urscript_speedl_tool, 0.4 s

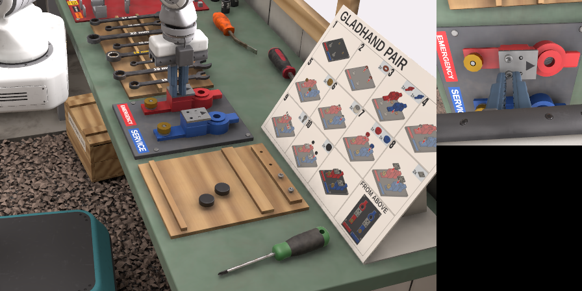R -46 709 1222, 1 100 0, 92 -1 40, 9. Base. Camera 775, 3 57 82, 100 -5 0

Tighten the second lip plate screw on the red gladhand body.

speedl(in_tool([0.003, -0.009, 0.000, 0.00, -0.01, 1.57]), a=5)
rq_move(255)
set_base([0.000, 0.000, 0.000])
